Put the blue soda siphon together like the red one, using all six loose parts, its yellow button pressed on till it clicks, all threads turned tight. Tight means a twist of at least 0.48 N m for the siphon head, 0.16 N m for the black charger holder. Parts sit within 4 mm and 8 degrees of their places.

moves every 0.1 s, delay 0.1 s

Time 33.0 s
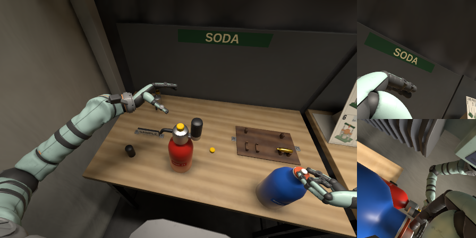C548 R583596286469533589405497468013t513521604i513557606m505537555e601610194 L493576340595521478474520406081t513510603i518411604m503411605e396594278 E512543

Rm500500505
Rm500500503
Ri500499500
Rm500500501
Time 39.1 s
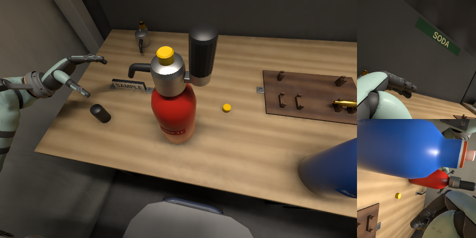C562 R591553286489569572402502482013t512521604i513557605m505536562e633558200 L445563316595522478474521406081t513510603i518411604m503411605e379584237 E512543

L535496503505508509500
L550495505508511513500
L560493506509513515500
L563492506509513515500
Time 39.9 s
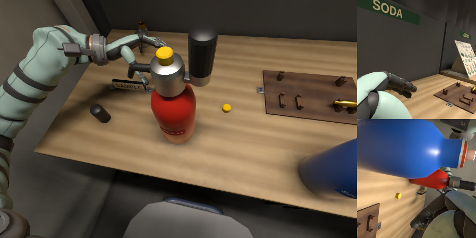C562 R591553285489569572402502483013t512521604i513557605m505536562e632558200 L488560319572557461440522423081t513510603i518411604m503411605e388569276 E512543

L511498500
L502498499
hold
hold
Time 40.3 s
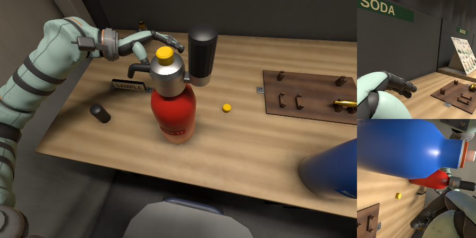C562 R591553285489569572402502482013t512521604i513557605m505536562e632558200 L491560320571558460439522424081t513510603i518411604m503411605e390568279 E512543

hold
hold
hold
L499500500
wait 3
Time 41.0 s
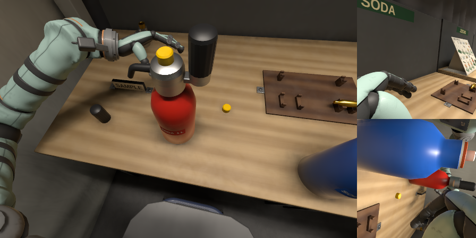C562 R591553285489569572402502482013t512521604i513557605m505536562e632558200 L491560320571558460440522423081t513510603i518411604m503411605e390568279 E512543

hold
L500499503501498500500
L501499510502495500500
L501499517502493500500
L501499524503490500500
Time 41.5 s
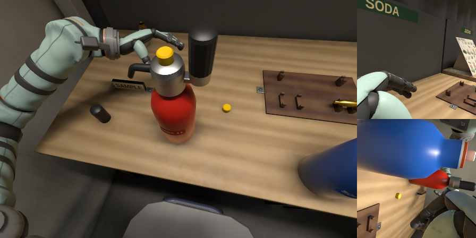C562 R591553285489569572402502482013t512521604i513557605m505536562e632558200 L491561325574559466444523420081t513510603i518411604m503411605e391568280 E512543

L501498531506487500500
L500496537507484499500e506495509
L499494541509483498500e506492510
L498491544512483497500e507492511
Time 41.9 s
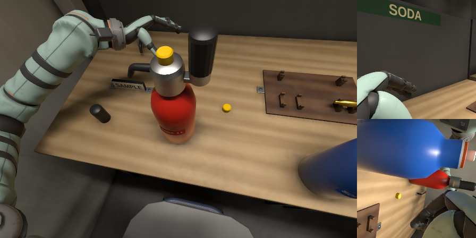C562 R591553285489569572402502482013t512521604i513557605m505536562e632558200 L492559341579560489463532413081t513510603i518411604m503410605e393565283 E512543

L497486545515483497500e509491511
L497481544518485496500e510490512
L497477540521487496500e510489512
L498475534523491497500e510490512
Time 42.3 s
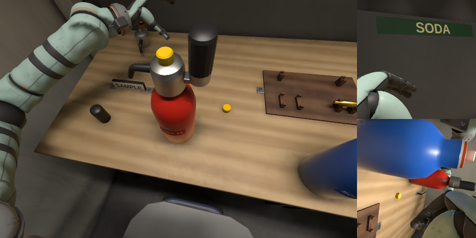C562 R591553285489569572402502482013t512521604i513557605m505536562e632558200 L491552362581554521484556419081t513510603i518411604m503410605e396560288 E512543

L501473527525495499500e511488512
L505475519525500501500e512487512
L508479511524505504500e512487512
L511486505523508509500e511486511
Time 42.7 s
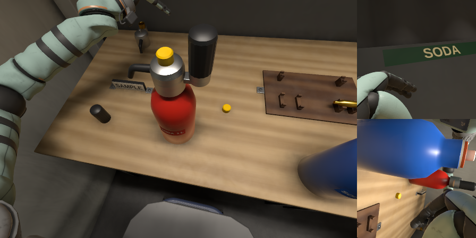C562 R591553285489569572402502482013t512521604i513557605m505536562e632558200 L492543371581545539485579440081t513510603i518411604m503410605e400556291 E512543

L512495501521511513500e511484511
L511505498517513518500e511483509
L507514497513513522500e510483508
L501522498509512526500e510482507
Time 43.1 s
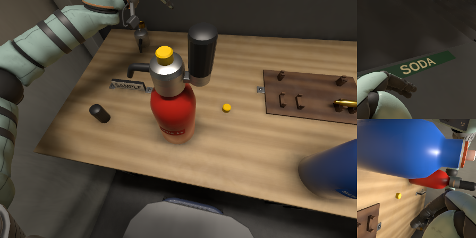C562 R591553285489569572402502482013t512521604i513557605m505536562e632558200 L498544372576554537454584472081t513510603i518411604m503410605e405547296 E512543

L493529502505510528500e510483507
L485531506502506530500e509483506
L477531509500502531500e509484506
L471527511498499530500e508484504
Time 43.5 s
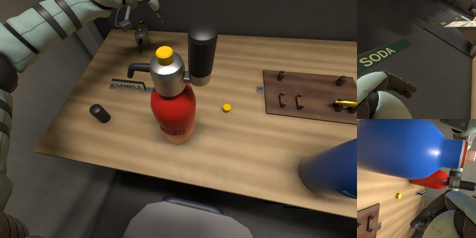C562 R591553285489569572402502482013t512521604i513557605m505536562e632558200 L491559374549581533420557482081t513510603i518411604m503410605e407539298 E512543

L466524512497496529500e508485503
L463519512497494526500e508488504
L463513512497492523500e507489503
L465509510498491520500e506491503
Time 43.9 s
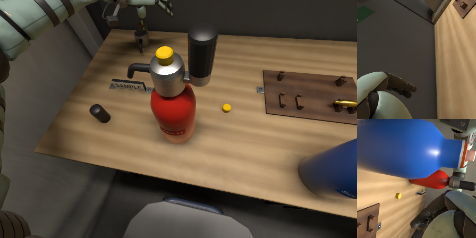C562 R591553285489569572402502482013t512521604i513557605m505536562e632558200 L477568379516594531407525474081t513510603i518411604m503410605e409535299 E512543

L469504508498492517500e506492502
L475501506499493513500e506494502
L483501504500495509500
L490499502500497505500
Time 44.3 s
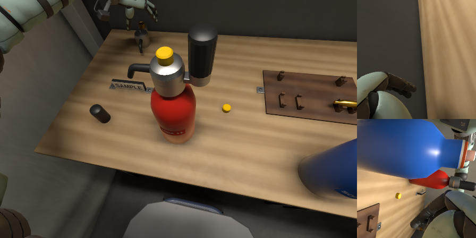C562 R591553285489569572402502482013t512521604i513557605m505536562e632558200 L464571383491595529407503463081t513510603i518411604m503410605e410531299 E512543

hold
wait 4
L500498498
hold
hold
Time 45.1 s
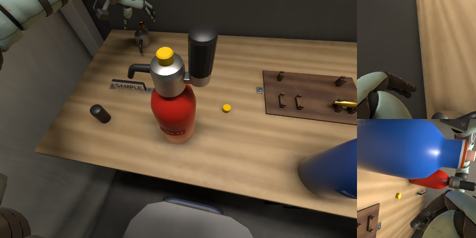C562 R591553285489569572402502482013t512521604i513557605m505536562e632558200 L462571383488595528408500461081t513510603i518411604m503410605e410530299 E512543

L499502499t500498501i500502501m500503500
L498507501t500495501i500505501m500505500
L497515504t500496501m500505500
L496521505t500495500i500505500m500505500
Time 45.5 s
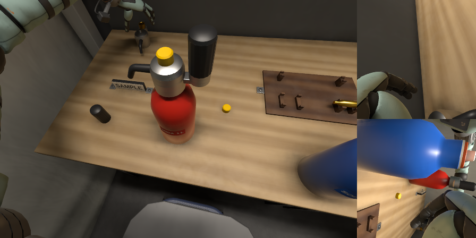C562 R591553285489569572402502482013t512521604i513557605m505536562e632558200 L461575385488595528408500461079t513506604i518416605m503415605e411532300 E512543

L496524506t500495501i500502501m500501500
L496523506t500487501i500507501m500503500
L497519505t500496500i500504500m500505500
L497513503t500498499i500502499
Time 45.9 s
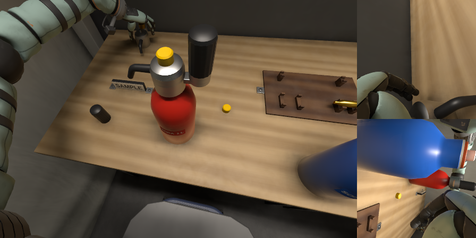C562 R591553285489569572402502482013t512521604i513557605m505536562e632558200 L460586388488595528408500461064t513497605i518422606m504419605e414538301 E512543

L498507501i500500499m500504500
Lt500494500i500502500
Lt499500500i500501500
Lt500497500i500502500m500503500
Lt500496500i500504500m500505500
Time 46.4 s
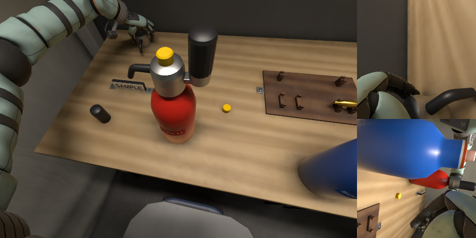C562 R591553285489569572402502482013t512521604i513557605m505536562e632558200 L460588388488595528408500461061t513496605i518423606m504423605e414540302 E512543

Lm500505500
Lt500495500i500504500m500505500
Lt500501500i500504500m500505500
Li500504500m500505500
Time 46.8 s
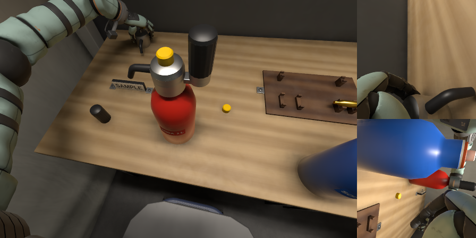C562 R591553285489569572402502482013t512521604i513557605m505536562e632558200 L460588388488595528408500461052t513493605i518427606m504429605e414540302 E512543

Li500504500m500505500
Li500504500m500499500
Li500504500
Lt500499500i500501500m500501500
Lt500486499i500508499m500506499
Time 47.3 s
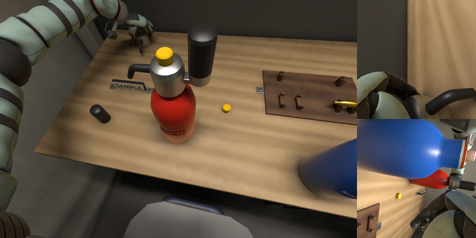C562 R591553285489569572402502482013t512521604i513557605m505536562e632558200 L460588388488595528408500461052t513495605i518432606m504430605e414540302 E512543

Lt501473496i500516497m500510498
Lt502466493i499521495m500512497
hold
Lt504467492i499523495m500514497
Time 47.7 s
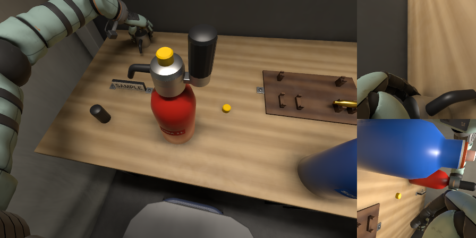C562 R591554285489569572402502482013t512521604i513557605m505536562e632558200 L460588388488595528408500461045t511491604i518433605m503433605e414539302 E512543

hold
hold
L499493498
L499484497
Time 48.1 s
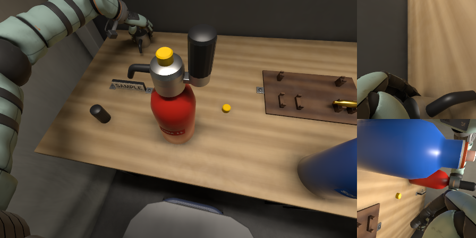C562 R591554285489569572402502482013t512521604i513557605m505536562e632558200 L460587388488595528408500461044t512491605i518434605m503434605e414539302 E512543

L498468492
L497454485
L496447477
L495445472
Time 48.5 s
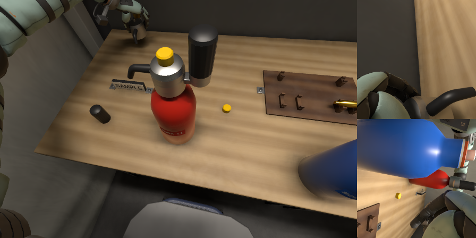C562 R591553285489569572402502482013t512521604i513557605m505536562e632558199 L459573384488595529408500461044t514491605i518434605m503435605e410533299 E512543

L494445469
L493446467
L493446466
L493446466
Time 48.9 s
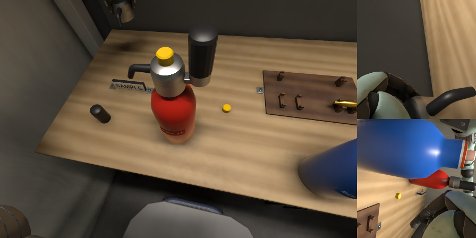C562 R591553285489569572402502482013t512521604i513557605m505536562e632558200 L456550371488595529408500461044t514491605i518434605m503435605e401521292 E512543

L494447465
L494452468t501466491m501512497
L497477486
L502505507
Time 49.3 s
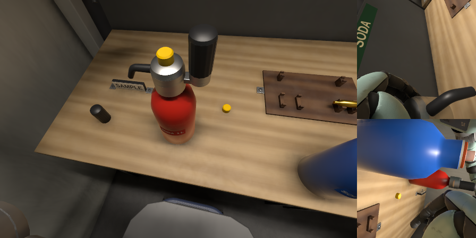C562 R591553285489569572402502482013t512521604i513557605m505536562e632559200 L454530358488595529408500461044t514491605i518434605m503435605e395513284 E512543

L506527525
L507539534
L507542536
L507540534
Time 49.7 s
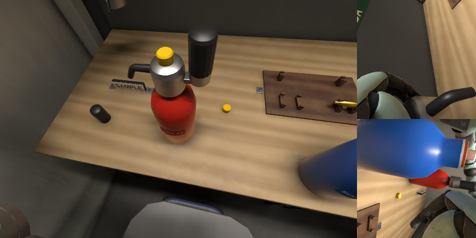C562 R591554285489569572402502482013t512521604i513557605m505536562e632558200 L456544369488595528408500461044t513491605i518434605m504434605e399516289 E512543

L506534528
L505526522
L503516515
L502508508
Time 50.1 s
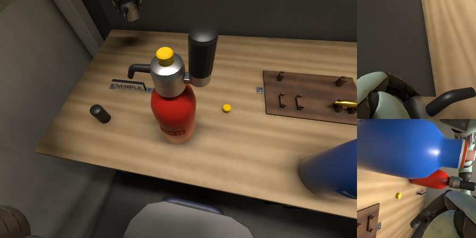C562 R591553285489569572402502482013t512521604i513557605m505536562e632558200 L459559382488595528408500461044t513491605i518434605m504434606e409525298 E512543

L501503502
hold
hold
hold
R499496499 L499494499
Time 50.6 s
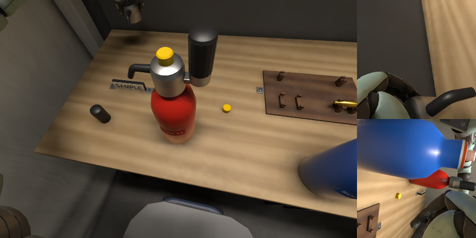C562 R591553285489569572402502482013t512521604i513557605m505536562e632558200 L459560383488595528408500461044t513491605i518434605m504434606e410526299 E512543

R499489498501500499500e500492501 L499487498501500500500e505490499
R500481497e499483499 L499478497e507483497
R499475496501500500500e498476498 L499471496501500500500e511479497
R499472496e499472499 L499470496e514478497
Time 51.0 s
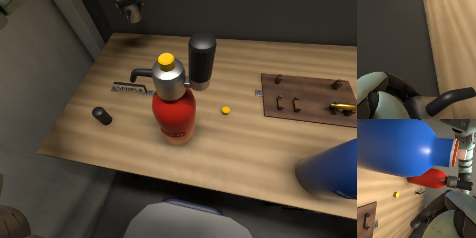C561 R592553287489568572402503483013t512521604i513557605m505536562e633558201 L459558385488595529408500461044t513491605i518434605m504434606e411525299 E512543

R500473498e499472500 L500473498e514478498
R500481499e498479500 L500482499e513483498
R500482500e498480499 L500482500e513482498
R499481500e498479500 L500480499e513482497
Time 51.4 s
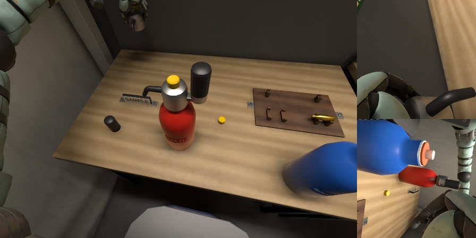C558 R593555293489568573402503483013t512521604i513557605m505536562e633559207 L461561392488595529408500462044t513491605i518434605m504434606e418527305 E512543

R499481499e498479500 L500481498e514483497
R500481498e498480500 L499482498e516482497
R500481498e497480500 L499481498e518481497
R499481499e497478501 L500481499e521480497
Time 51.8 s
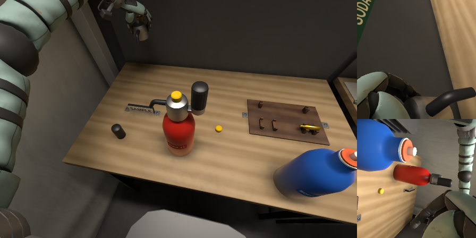C555 R595558299489568573401503483013t512521604i513557605m505536562e633561212 L463564398488595529408500462044t513491605i518434605m504434606e425530309 E512543

R499482500e497478501 L500482499e525481498
R500486500499500500500e497481501 L500487499e528483498
R500493500e498489502 Le523491499
L500499498500500500500
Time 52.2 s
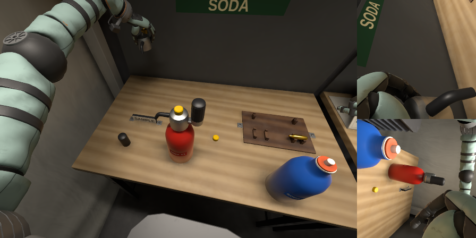C552 R596563305489568572401502483013t512521604i513557605m505536562e633565216 L465569404489595529407500462044t513491605i518434605m504434606e433535314 E512543

Lt500467491
hold
L499496498
hold
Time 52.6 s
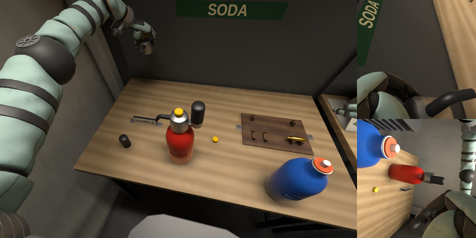C552 R596564306489569572401502483013t512521604i513557605m505536562e633565217 L465571405489595528407500462044t512491605i518434605m504434606e435535314 E512543

L499496496 B500498500
B500491500
Lt504466492m500513496 B500481500
B500470500
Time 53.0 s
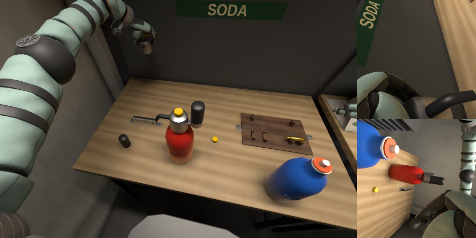C552 R596564306490569572401503483013t512521604i513557605m505536562e635565217 L465571405489595529407501462044t511491604i518434605m504434606e437535314 E512543

L506495496500500501500 B500461500
B500453500
B500447500
B499442500
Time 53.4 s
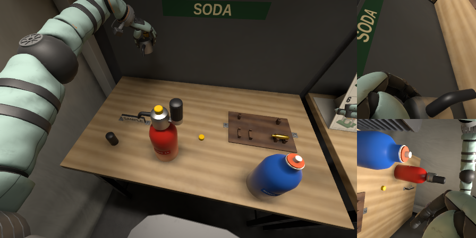C552 R596564305489569572401502483013t512521604i513557605m505536562e637565216 L465570405488595528407500462044t512491605i518434605m503435605e440535314 E512543

B499437500
B500434500
B500433500
B499434500
